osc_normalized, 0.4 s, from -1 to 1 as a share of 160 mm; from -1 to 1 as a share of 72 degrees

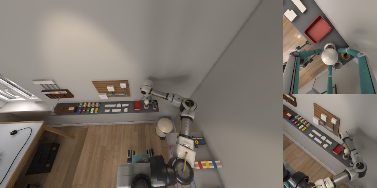R 637 -95 119, 0 0 -100, 34 -94 0, 66, tips 0 -40 200, 34 20 199, -34 20 200. Base. Camera 66 -10 1053, 59 -2 -81, -5 -100 0

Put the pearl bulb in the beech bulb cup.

[0.003, -0.001, -0.002, 0.000, 0.000, 0.000, 0.35, 0.000, 0.030, 0.000, -0.022, -0.010, 0.000, 0.027, -0.019, 0.000, 0.000, 0.000, 0.000]
